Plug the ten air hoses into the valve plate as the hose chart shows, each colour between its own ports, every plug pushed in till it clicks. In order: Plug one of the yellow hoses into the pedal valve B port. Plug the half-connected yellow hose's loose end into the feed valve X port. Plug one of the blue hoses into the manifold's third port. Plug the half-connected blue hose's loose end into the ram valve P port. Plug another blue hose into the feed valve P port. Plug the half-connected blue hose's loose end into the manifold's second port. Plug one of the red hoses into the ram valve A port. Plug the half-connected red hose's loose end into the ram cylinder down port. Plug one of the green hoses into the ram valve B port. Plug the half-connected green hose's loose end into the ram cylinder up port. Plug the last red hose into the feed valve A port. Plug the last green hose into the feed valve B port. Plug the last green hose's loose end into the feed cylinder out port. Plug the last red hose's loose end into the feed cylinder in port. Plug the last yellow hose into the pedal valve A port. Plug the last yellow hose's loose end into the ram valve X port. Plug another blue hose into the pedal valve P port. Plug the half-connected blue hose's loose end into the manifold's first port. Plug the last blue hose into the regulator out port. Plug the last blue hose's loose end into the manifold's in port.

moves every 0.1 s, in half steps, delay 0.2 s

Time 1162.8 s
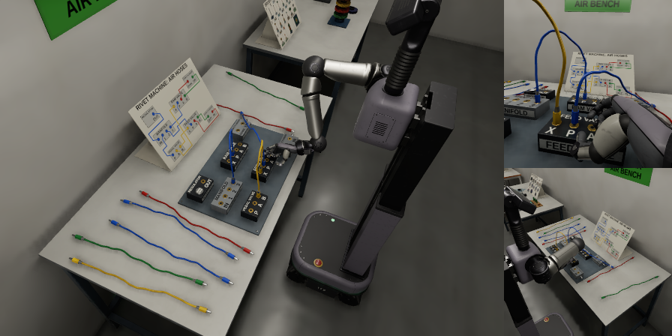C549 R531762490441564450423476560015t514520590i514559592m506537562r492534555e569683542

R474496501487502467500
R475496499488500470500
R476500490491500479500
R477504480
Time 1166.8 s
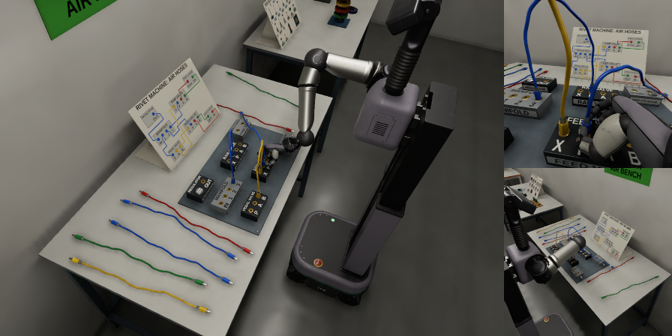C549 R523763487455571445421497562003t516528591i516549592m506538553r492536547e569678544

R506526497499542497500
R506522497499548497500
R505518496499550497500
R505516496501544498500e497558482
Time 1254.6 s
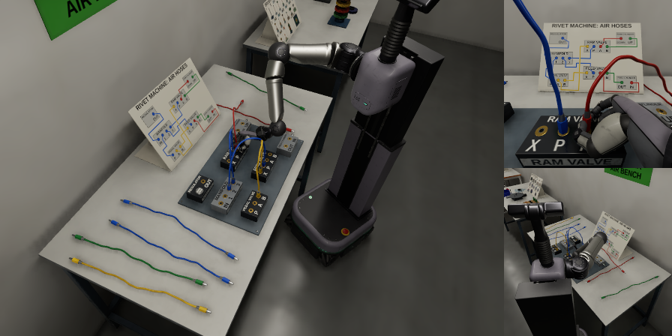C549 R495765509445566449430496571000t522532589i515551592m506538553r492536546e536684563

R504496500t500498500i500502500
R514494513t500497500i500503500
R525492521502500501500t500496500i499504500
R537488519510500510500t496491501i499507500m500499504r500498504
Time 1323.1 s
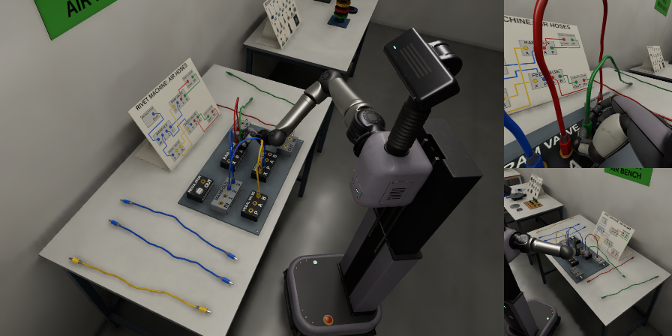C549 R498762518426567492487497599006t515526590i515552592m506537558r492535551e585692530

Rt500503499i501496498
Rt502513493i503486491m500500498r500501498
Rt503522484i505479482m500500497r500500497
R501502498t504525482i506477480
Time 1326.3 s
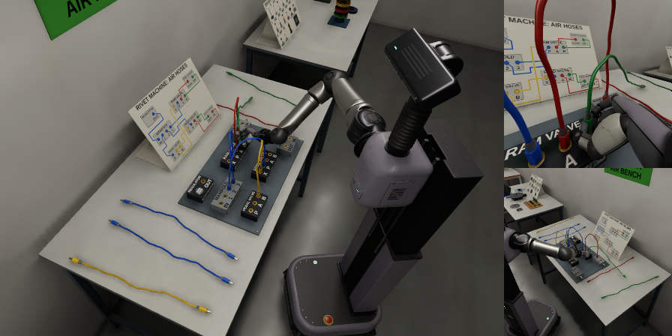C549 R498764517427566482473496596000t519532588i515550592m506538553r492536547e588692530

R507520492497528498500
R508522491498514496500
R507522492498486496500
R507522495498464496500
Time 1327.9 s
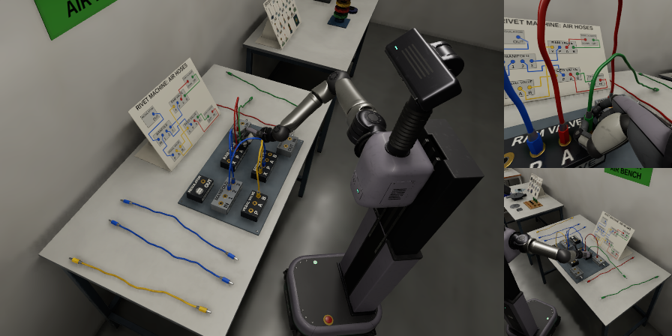C549 R498764517430566473460495592000t520534587i515552592m506538553r492536546e592693531

hold
R504510498499500497500t499515490i505477485
R501500498500500500500t499506497i501491496
R501498498t500499500i500501500
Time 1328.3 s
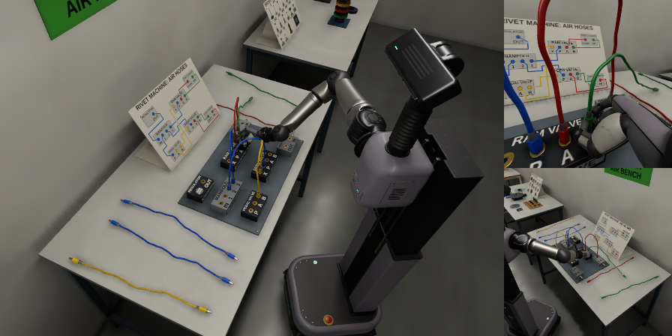C549 R498764517430566473460495592000t521533587i515552592m506538553r492537546e592693531

R503496499t500498500i500502500
R516494505t500497500i500503500
R529492510502500501500t500497501i500504500
R541488505513500505500t496491502i499506499m500499504r500499504
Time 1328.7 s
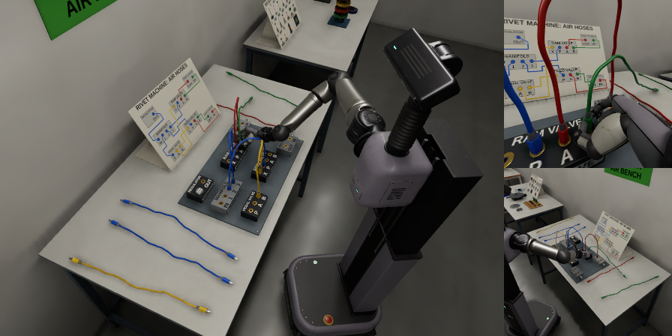C549 R499764517430566473460495592003t521530588i515554592m506538553r492536546e594693531

R543486493523500511500t495491502i499504499m500498506r500497505
R538486483530500513500t495493502m500499507r500498506
R530488480529500514500m500500505r500499505
R520492486520500509500t498499501m500501503
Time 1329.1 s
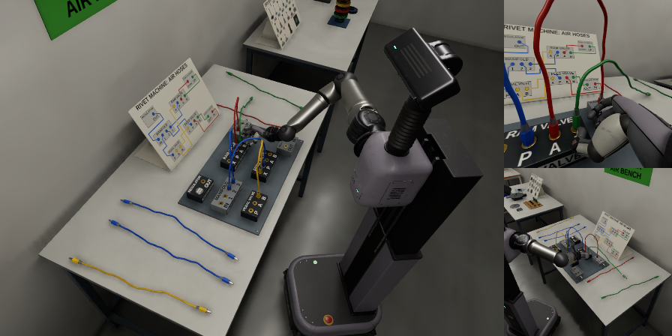C549 R505762517427565480460484591013t516521590i514559592m506536558r492534551e600695532

Rt499499500m500501502r500500502
hold
Rr500500501
hold
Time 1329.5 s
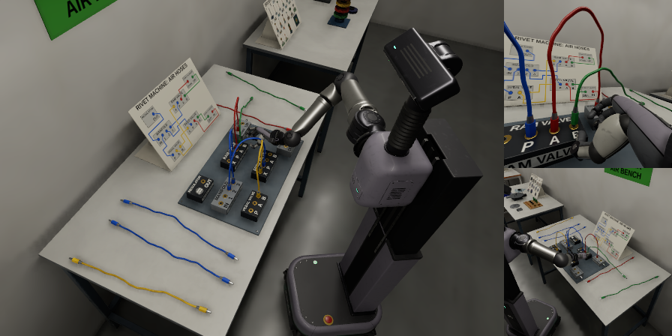C549 R508761516424564485461475589015t515520590i514559591m506537562r492534555e600695532

hold
R487502506489500491500
R476502514478502482500
R468502519468502475500
R465502517467502474500
R464502507476500481500
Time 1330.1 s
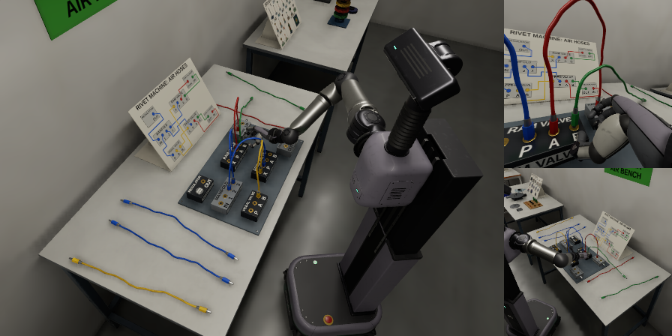C549 R504762518431569478461490591015t515520590i514559591m506537562r492534555e601694532

R464502495
R470502487495498497500
R479502488498500499500
hold
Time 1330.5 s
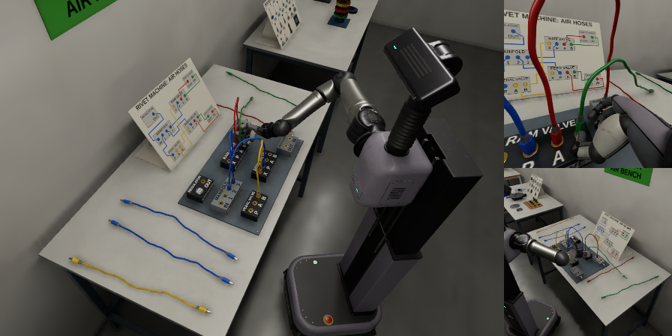C549 R499763518435571472460500592015t515520590i514559591m506537562r492534555e597693531

hold
hold
Rt500504500i501496500
Rt500505500i501495500
Ri501495500
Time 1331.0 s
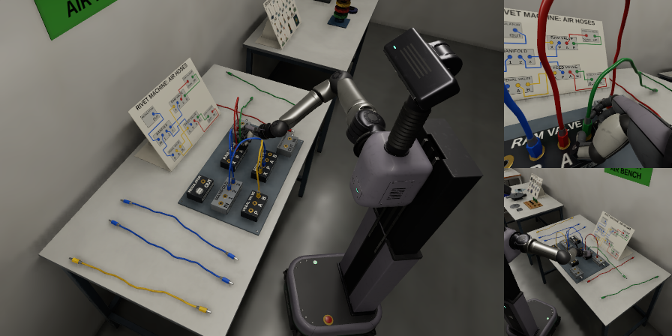C549 R498763517435571472460500592015t515520590i514559591m506537562r492534555e595693531

Ri500495500
Ri500495500
Rt500502500i500495500
Rt500502500i501495500
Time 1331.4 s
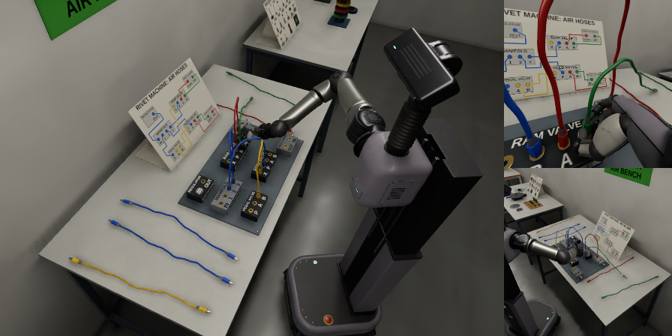C549 R498763517435571472460500592007t515525590i515552592m506537562r492534555e595693531

Rt500503500i500501500
Rt500499500i500499500
Rt501509495i502489494m500500499r500500499
Rt502519489i504480486m500500497r500500497
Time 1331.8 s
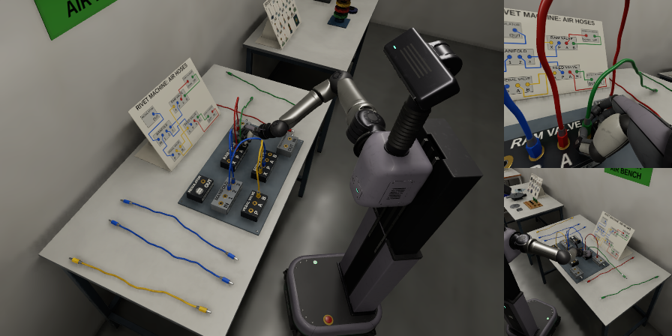C549 R498763517435571472460500592004t515527591i515550592m506537562r492534555e595693531

Rt504525482i506477479
Ri506477480m500500497r500500498
Rt504526481i506475479m500500497r500500498
Rr500500498
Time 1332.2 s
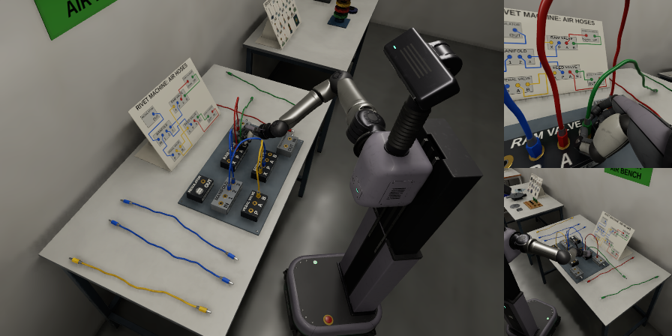C549 R498763517435571472460500592003t515527590i516549592m506537559r492534553e595693531

Rm500500497r500500498
hold
Ri507474478m500500498r500500498
Ri507474477m500500498
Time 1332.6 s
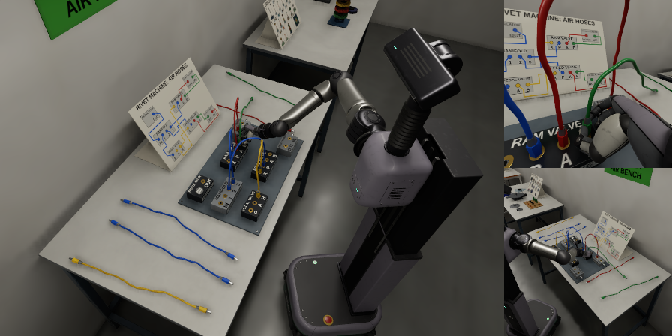C549 R498763517435571472460500592002t515528591i515549592m506537555r492534550e595693531

hold
Rm500501498r500501498
hold
hold
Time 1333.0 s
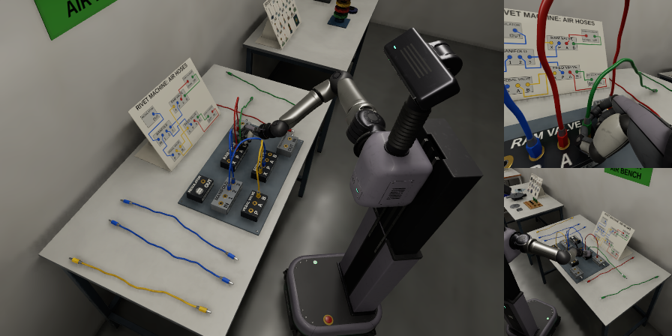C549 R498763517435571472460500592002t515528591i515549592m506537554r492534549e595693531

R501506498502500501500
R503510499503500502500r500501499
hold
R502510497504500500500
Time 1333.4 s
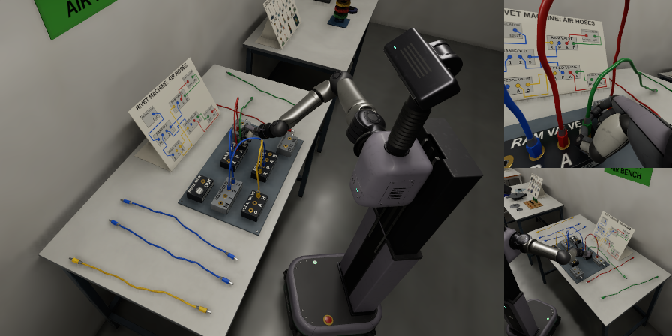C549 R498763517435570472460499592003t515528591i515549592m506538552r492535547e595693531

R502510497
hold
hold
R502506497498500499500
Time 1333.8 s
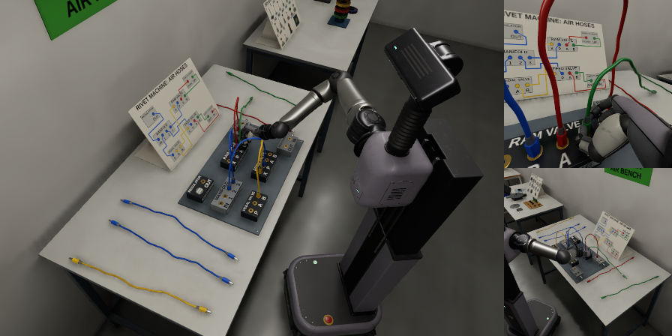C549 R498763518434570474460497592002t517529590i515549592m506538552r492536546e594693531

hold
hold
hold
R502516497499516497500
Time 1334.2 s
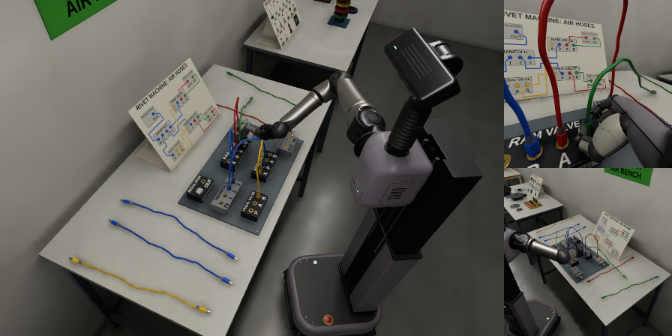C549 R498763518434570473460497592002t517528590i515549592m506538552r492536546e594693531

R503524495499530497500
R505524496499544497500
R503524495499548497500e431496483
R503520495499550497500i506475478e429498482
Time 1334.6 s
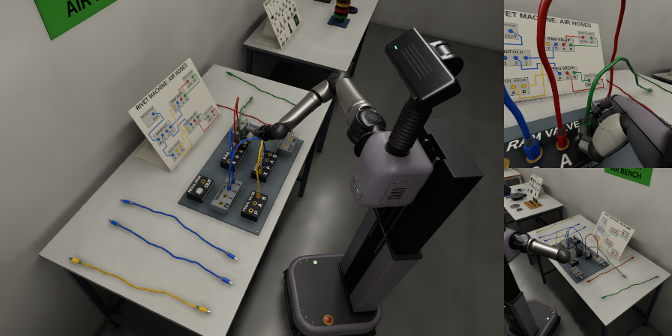C549 R498764518431570482472497596002t519529590i515549592m506538552r492536546e589692530

R503518495499544497500e435502481
R502518497499518497500
R501518498499488497500
R501518498499464497500
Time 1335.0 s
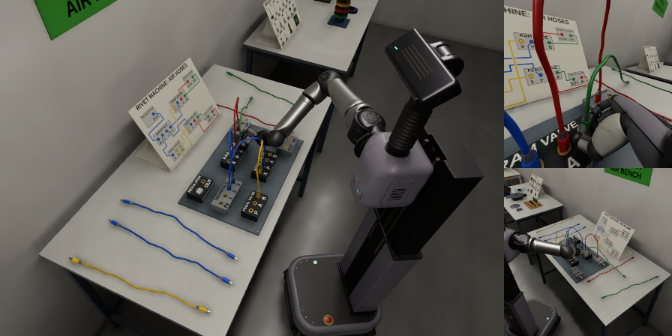C549 R498764518429570498495497600002t519529590i516549592m506538552r492536546e580692528

R502516501499456497500
R503510499501466498500
R501510498
hold
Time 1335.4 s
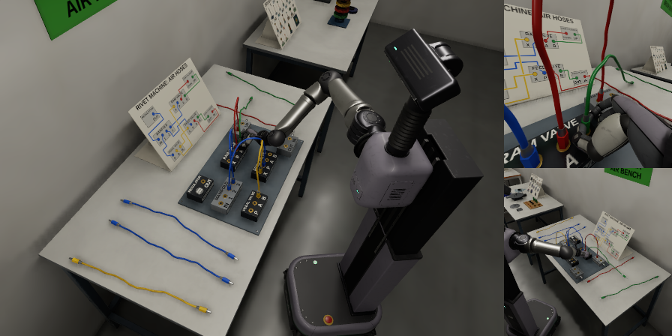C549 R498765518430570486478498598002t520528590i516549592m506538552r492536546e587693530

hold
hold
hold
R501518498498484499500
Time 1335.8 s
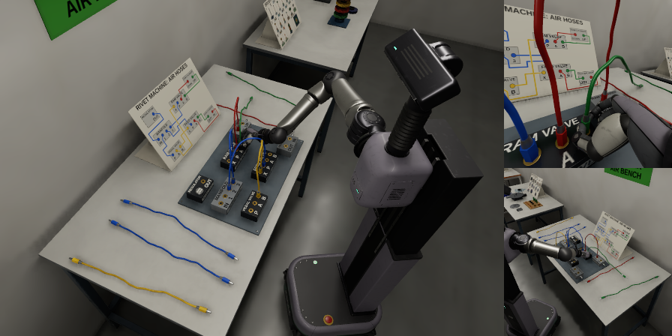C549 R498765518431570483473497596002t520529590i516549592m506538552r492536546e588693530

R501524498498472499500
R501526498498474499500
R501524498
Ri506475481
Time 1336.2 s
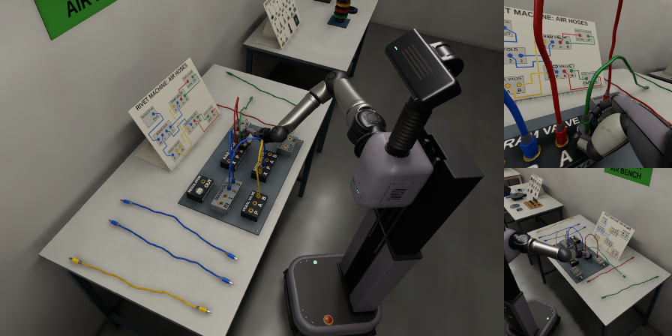C549 R498766518433570476463496593002t521529590i516549590m506538552r492536546e591693531

hold
hold
hold
R501510498499500497500t498514492i503486492
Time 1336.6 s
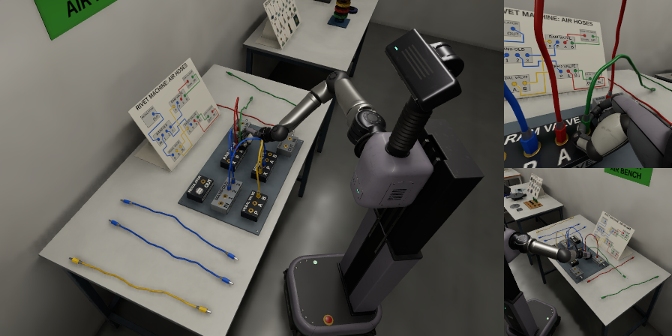C549 R498766518433570475462496592002t521529589i515549590m506538552r492536546e591693531

R499502497500500500500t500500501i500499500
R499498497t500498500i500501500
R500496500t500497500i500502500
R513492505t500497499i500504500
R530490508502500501500t498493501i499508500m500499502r500499502
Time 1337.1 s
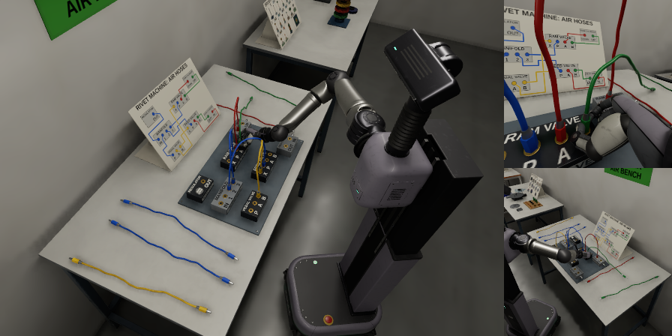C549 R498766518433570475462496592005t521526590i515550590m506538552r492536546e592693531

R542488504511500504500t495493501i499507501m500499505r500499504
R543486493524500510500t493495501i499505501m500500506r500499504
R538486483530500513500t495499500m500500505r500499505
R530488480529500514500m499500505r500499505
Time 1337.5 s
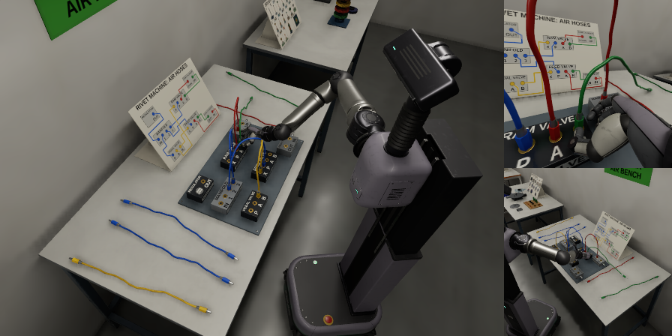C549 R503765519432570477462493592015t518519591i515557591m506537556r492535549e598694531

R519492483520500509500t499501500i500501500
Rr500500502
Rr500500501
R501498498
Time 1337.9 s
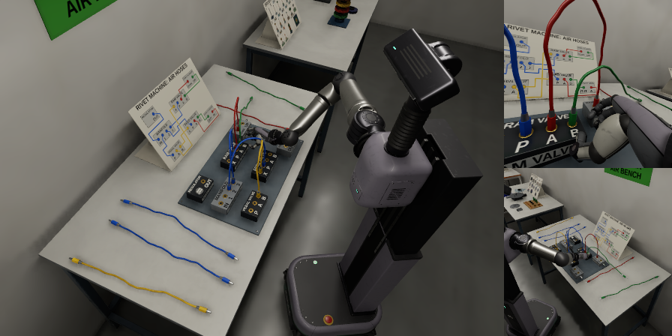C549 R507763517427568488463477590016t514519591i514559591m505537561r492534555e598694531

hold
hold
R500478500502498497500
R498454499504496493500e540494503
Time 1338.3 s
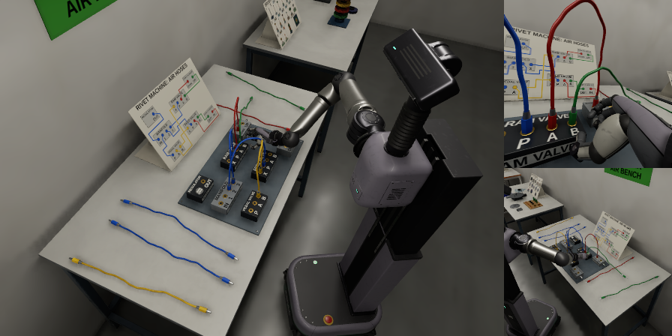C549 R508763517427568488463476590016t514519591i514559591m505537562r492534555e598694531

R499420497506494490500
R502394497507494483500
R499374497508492482500
R499364497509490480500
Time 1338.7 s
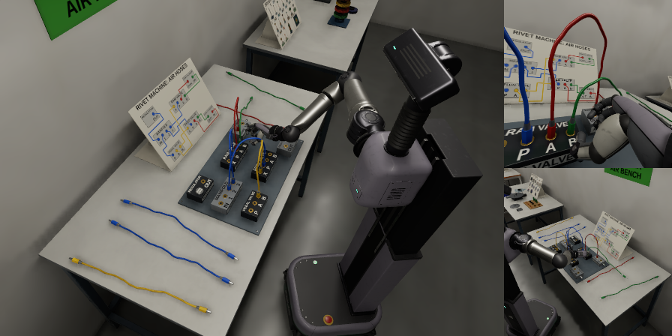C549 R508753517432572488460476588016t514519591i514559591m505537562r492534555e607694532

R498360496510488478500
R500360496510488478500
R500366496510488478500
R501374494509490480500
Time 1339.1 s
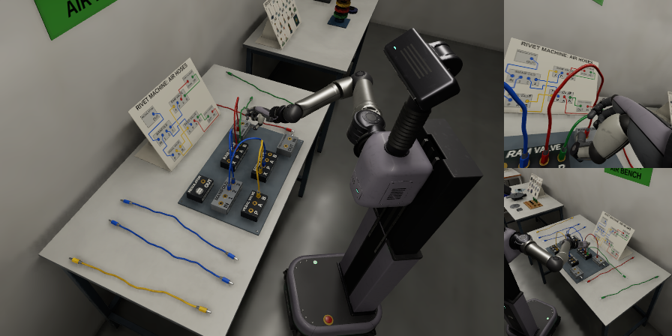C549 R508727517443581489451476584016t514519591i514559591m505537562r492534555e614692531

R499390495508492482500
R499410495506492485500
R500442496
R499470497
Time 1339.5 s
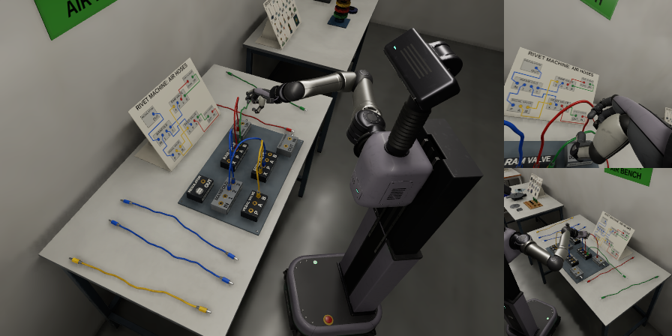C549 R508711517451586490445478581016t514519591i514559591m505537562r492534555e612691531

hold
hold
hold
B501500500
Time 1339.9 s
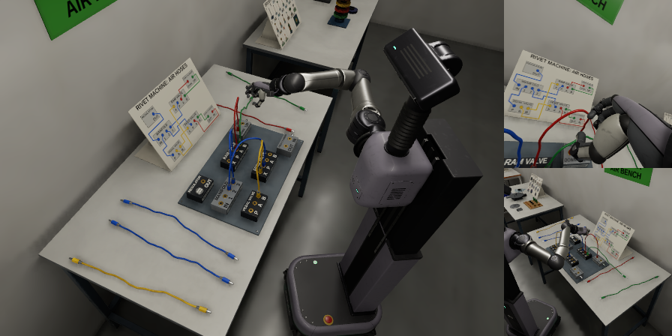C549 R508707517452587490444478580016t514519591i514559591m505537562r492534555e611691531

B508499500
B521498500
R495502497 B536497499
R488504497501500498500 B549496499
B557494499
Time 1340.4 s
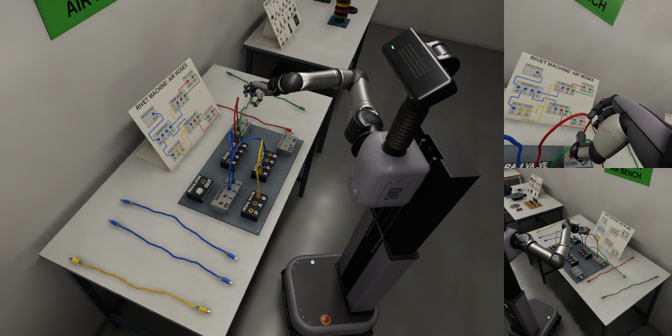C549 R502707517452587490444478580016t514519591i514559591m505537562r492534555e603691531

B561494500
B561494500
B556495499
B546495499
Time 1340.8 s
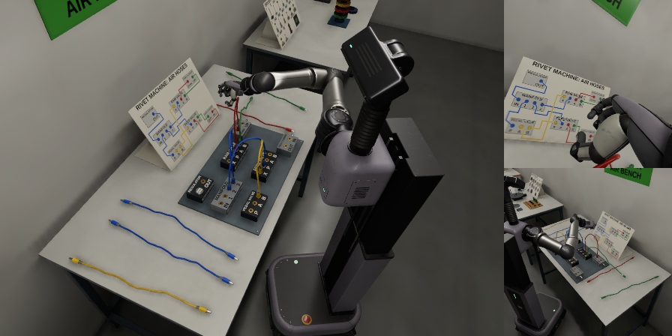C549 R473707517452587491444478580016t514519591i514559591m505537562r492534555e579691531

B534497500
R508496498 B519498500
hold
hold
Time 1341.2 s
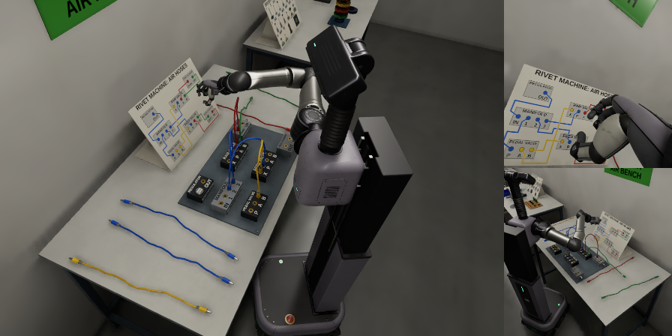C549 R460708517453588491444478580016t514519591i514559591m505537562r492534555e564691531

hold
hold
hold
hold
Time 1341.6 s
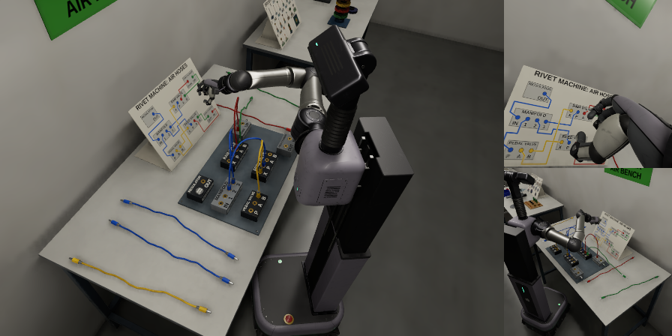C549 R462707517452587491444478580016t514519591i514559591m505537562r492534555e564691531

hold
hold
R501494498499494509500
R500490500502484517500
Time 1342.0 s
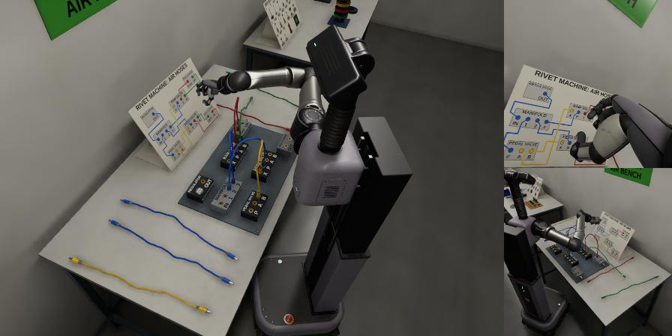C549 R461707517452587491444478580016t514519591i514559591m505537562r492534555e564691531

R502488508510470527500
R504490521519458532500
R512494546528452532500
R521496572530454531500
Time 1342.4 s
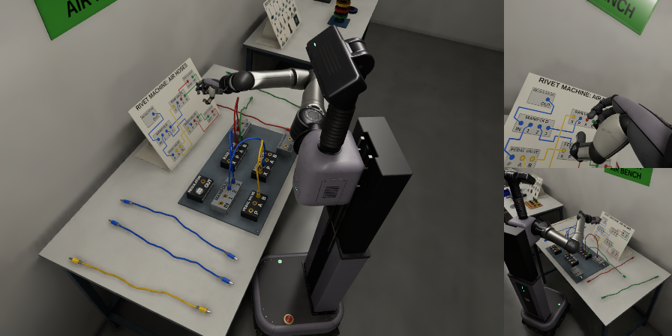C549 R461706519442580486435465568016t514519591i514559591m505537562r492534555e572693530

R528498595533460526500
R534498605534466522500
R532496597530476515500
R524490586526488511500
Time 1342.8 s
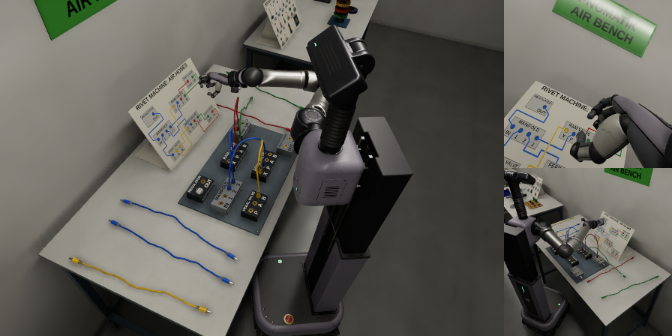C549 R465706532435575485428447546016t514519591i514559591m505537562r492534555e585690525

R517490566521494508500e476356481
R513494554517494503500e466384483
R516498548516492500500
R526500571521492496500
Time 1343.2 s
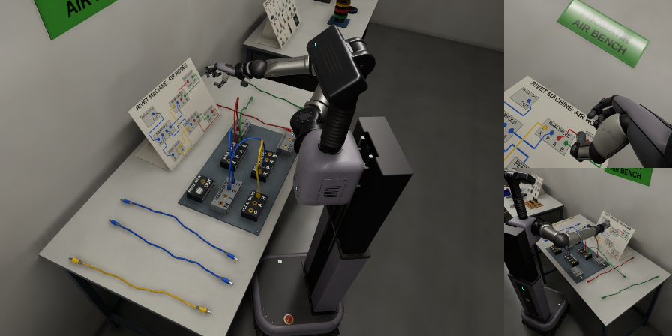C549 R469705546432573492429438533016t514519591i514559591m505537562r492534555e583667522

R539500597528494491500
R548500616535496483500e452444491
R553502619537500475500e449452491
R555508616536502470500e446460494
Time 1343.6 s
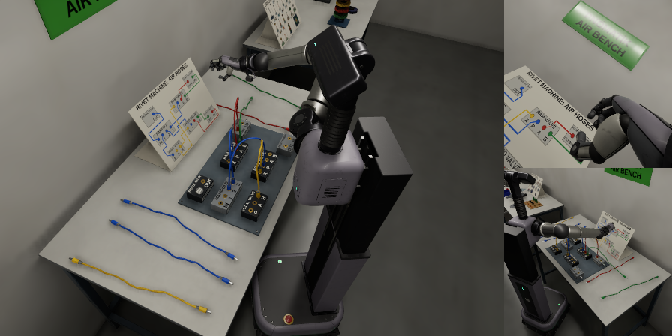C549 R475705560436577500425437522016t514519591i514559591m505537562r492534555e577657520

R557514609535506465500
R557524605533508459500
R558532599532510456500
R558544591532508454500
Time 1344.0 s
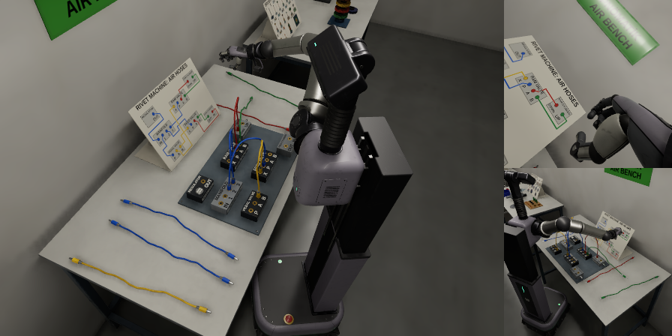C549 R485707580451586517415449512016t514519591i514559591m505537562r492534555e568651520

R558552583530508453500
R558566575525508452500
R557576570524510451500e443524518
R556594563520508454500e446538522
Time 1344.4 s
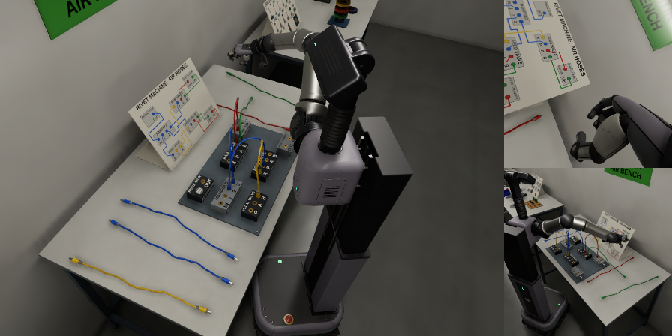C549 R495716595476591534405472509016t514519591i514559591m505537562r492534555e560651521

R551608555518506457500e452552527
R546624545512506468500e468570532
R540634535508506479500e480586535
R529632522504506489500
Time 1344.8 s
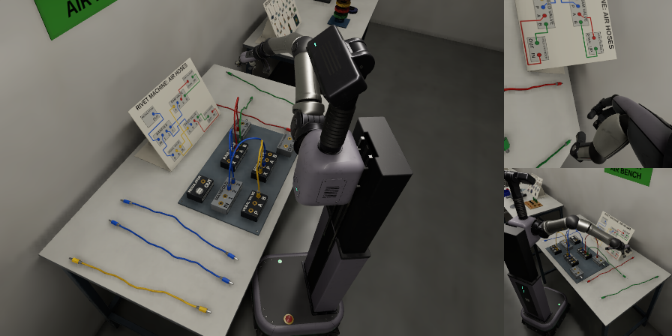C549 R505733606500590543401495511016t514519591i514559591m505537562r492534555e552659526

R519620511
R507598504
R501578498
R499550497
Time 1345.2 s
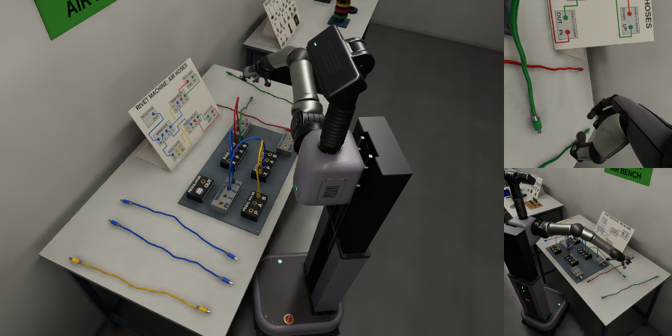C549 R509756609506589545401499514016t514519591i514559591m505537562r492534555e551673530

hold
hold
hold
hold
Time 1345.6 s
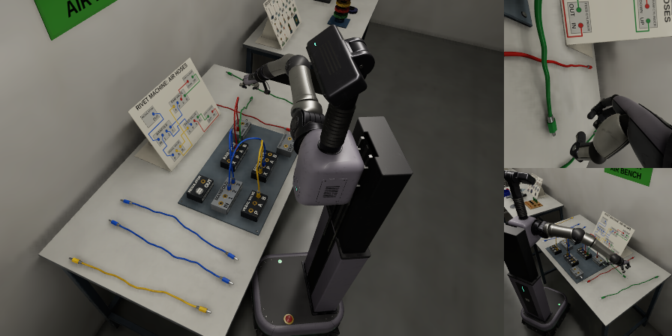C549 R509761609506589545401499514016t514519591i514559591m505537562r492534555e551678531

R502520497501502498500
R506542494501504498500
R508558493503506499500
R507560495503506499500
R506552497
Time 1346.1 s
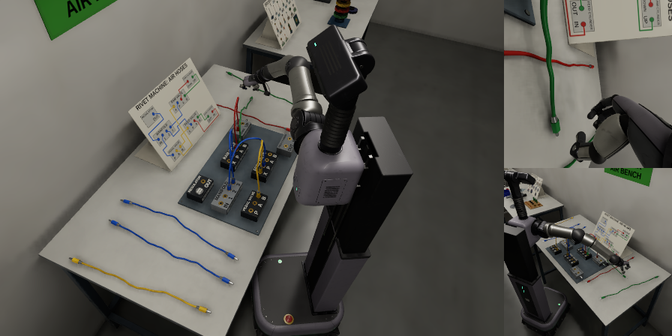C549 R510765609507589545401500515016t514519591i514559591m505537562r492534555e551682532

R503546495
R500536496
R500528496
R501516498
